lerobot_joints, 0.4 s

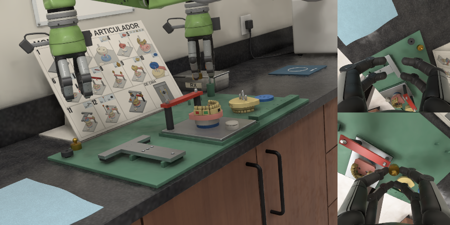R joints -30 12 65 28 130 134 -142, 524 63 130, 0 0 -100, 55 -84 0, 19, tips 19 -16 146, 18 19 146, -18 6 146, -18 -6 146. L joints 25 21 62 22 131 133 -102, 569 421 148, 0 0 -100, 88 -48 0, 29, tips 18 23 131, 18 -22 130, -18 -22 131, -18 23 131. Torso joints 813. Base. Camera -199 929 327, 68 -68 -25, -72 -68 -13
{"right_j1.pos": -30.5, "right_j2.pos": 12.1, "right_j3.pos": 65.5, "right_j4.pos": 28.3, "right_j5.pos": 130.3, "right_j6.pos": 133.9, "right_j7.pos": -142.5, "right_grip.pos": 15, "right_thumb_x.pos": 18.7, "right_thumb_y.pos": -16.4, "right_thumb_z.pos": 146.2, "right_index_x.pos": 18.4, "right_index_y.pos": 18.9, "right_index_z.pos": 146.2, "right_middle_x.pos": -18.4, "right_middle_y.pos": 5.6, "right_middle_z.pos": 145.7, "right_ring_x.pos": -18.4, "right_ring_y.pos": -5.7, "right_ring_z.pos": 145.8, "left_j1.pos": 24.6, "left_j2.pos": 20.8, "left_j3.pos": 62.2, "left_j4.pos": 22.1, "left_j5.pos": 131.1, "left_j6.pos": 133.0, "left_j7.pos": -102.0, "left_grip.pos": 23, "left_thumb_x.pos": 18.4, "left_thumb_y.pos": 22.5, "left_thumb_z.pos": 130.6, "left_index_x.pos": 18.4, "left_index_y.pos": -22.1, "left_index_z.pos": 130.5, "left_middle_x.pos": -18.4, "left_middle_y.pos": -22.3, "left_middle_z.pos": 130.7, "left_ring_x.pos": -18.4, "left_ring_y.pos": 22.6, "left_ring_z.pos": 130.6, "t1.pos": 813.2, "forward.pos": 0.0, "left.pos": 0.0, "turn_left.pos": 0.0}

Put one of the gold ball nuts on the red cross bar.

{"right_j1.pos": -32.9, "right_j2.pos": 12.5, "right_j3.pos": 64.3, "right_j4.pos": 27.4, "right_j5.pos": 132.6, "right_j6.pos": 130.6, "right_j7.pos": -149.5, "right_grip.pos": 4, "right_thumb_x.pos": 18.7, "right_thumb_y.pos": -8.5, "right_thumb_z.pos": 143.3, "right_index_x.pos": 18.4, "right_index_y.pos": 6.2, "right_index_z.pos": 141.4, "right_middle_x.pos": -18.4, "right_middle_y.pos": -5.2, "right_middle_z.pos": 140.1, "right_ring_x.pos": -18.4, "right_ring_y.pos": 5.3, "right_ring_z.pos": 140.2, "left_j1.pos": 24.6, "left_j2.pos": 20.7, "left_j3.pos": 62.3, "left_j4.pos": 22.1, "left_j5.pos": 131.0, "left_j6.pos": 133.1, "left_j7.pos": -102.0, "left_grip.pos": 23, "left_thumb_x.pos": 18.4, "left_thumb_y.pos": 22.1, "left_thumb_z.pos": 130.0, "left_index_x.pos": 18.4, "left_index_y.pos": -22.3, "left_index_z.pos": 130.6, "left_middle_x.pos": -18.4, "left_middle_y.pos": -22.2, "left_middle_z.pos": 130.8, "left_ring_x.pos": -18.4, "left_ring_y.pos": 22.0, "left_ring_z.pos": 130.9, "t1.pos": 813.3, "forward.pos": -0.1, "left.pos": 0.0, "turn_left.pos": 0.0}
